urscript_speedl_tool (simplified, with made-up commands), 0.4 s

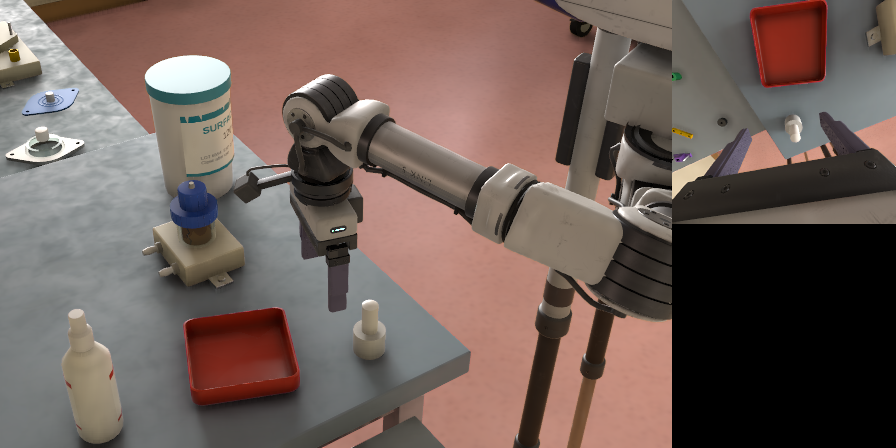R -15 693 855, 0 100 0, -33 0 95, 95. Camera 845, 0 59 81, 100 0 0

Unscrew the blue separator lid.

speedl(in_tool([0.091, 0.223, 0.003, 0.00, -0.01, 0.51]), a=5)
rq_move(35)
